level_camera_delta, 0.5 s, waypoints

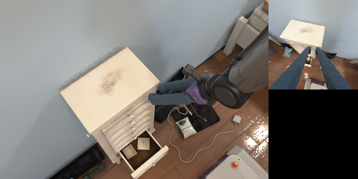R 56 877 397, -38 86 34, 70 2 72, 30. Camera 1912, -4 90 43, 100 5 0

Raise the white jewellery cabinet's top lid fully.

R447566469520515515500
